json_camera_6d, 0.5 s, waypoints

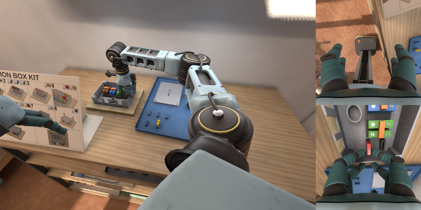R -146 -60 718, 6 66 75, 20 -74 64, 15, tips 18 -15 131, 19 16 131, -19 15 131, -19 -15 131. L -279 93 298, 0 71 71, 51 -61 61, 112, tips 19 66 131, 19 -66 131, -19 -66 131, -19 66 131. Base. Head -59 45. Camera 543, 0 -70 -71
{"right": {"position": [-0.146, -0.060, 0.718], "rotation": [-0.977, -0.113, 0.181, 0.203, -0.745, 0.635], "gripper": 0.015, "thumb": [0.018, -0.015, 0.131], "index": [0.019, 0.016, 0.131], "middle": [-0.019, 0.015, 0.131], "ring": [-0.019, -0.015, 0.131]}, "left": {"position": [-0.279, 0.093, 0.298], "rotation": [-0.858, -0.364, 0.362, 0.514, -0.607, 0.606], "gripper": 0.112, "thumb": [0.019, 0.066, 0.131], "index": [0.019, -0.066, 0.131], "middle": [-0.019, -0.066, 0.131], "ring": [-0.019, 0.066, 0.131]}, "base": [0.000, 0.000, 0.000], "head": [-1.031, 0.786]}

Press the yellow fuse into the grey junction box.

{"right": {"position": [-0.094, -0.037, 0.651], "rotation": [-0.760, -0.448, 0.471, 0.648, -0.572, 0.502], "gripper": 0.019, "thumb": [0.018, -0.017, 0.131], "index": [0.019, 0.018, 0.131], "middle": [-0.019, 0.017, 0.131], "ring": [-0.019, -0.017, 0.131]}, "left": {"position": [-0.278, 0.093, 0.298], "rotation": [-0.858, -0.365, 0.362, 0.514, -0.608, 0.605], "gripper": 0.112, "thumb": [0.019, 0.066, 0.131], "index": [0.019, -0.066, 0.131], "middle": [-0.019, -0.066, 0.131], "ring": [-0.019, 0.066, 0.131]}, "base": [0.000, 0.000, 0.000], "head": [-1.031, 0.786]}
